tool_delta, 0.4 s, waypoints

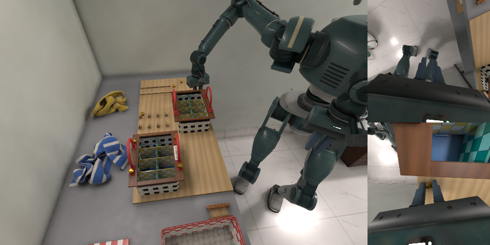R 78 591 779, 4 100 -9, -92 0 -38, 18. L 375 411 301, 0 100 0, -86 0 52, 14. Base. Camera 614, 0 72 70, 100 0 0

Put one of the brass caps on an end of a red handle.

R500500498500500500482 L500500500 B500500500
